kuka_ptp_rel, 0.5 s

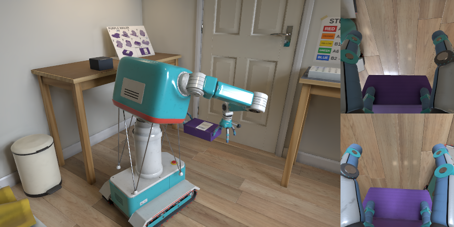R joints 69 60 -79 107 -116 60 106, 467 -228 414, 8 13 -99, -79 62 1, 126, tips 0 -73 123, 73 0 123, 0 71 124, -70 0 124. L joints 47 31 -48 107 -138 91 116, 429 114 409, 6 -13 -99, 62 78 -6, 126, tips 0 73 123, 73 0 123, 0 -69 124, -72 0 124. Torso joints 118. Base. Camera -742 -979 1133, 64 67 -38, 72 -69 0

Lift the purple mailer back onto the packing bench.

R: PTP_REL {A1 -4.03, A2 -1.96, A3 3.08, A4 -2.11, A5 1.27, A6 2.29, A7 -2.89}
R: GRIP(125.7)
R: SET_middle({middle_x 0.0, middle_y 0.7, middle_z -0.9})
R: SET_ring({ring_x -3.6, ring_y 0.0, ring_z -2.8})
L: PTP_REL {A1 -1.56, A2 -0.59, A3 -0.07, A4 -1.28, A5 1.16, A6 -0.39, A7 -0.82}
L: SET_middle({middle_x 0.0, middle_y -2.9, middle_z -2.6})
L: SET_ring({ring_x -0.9, ring_y 0.0, ring_z -1.7})
SET_torso({t1 45.0})
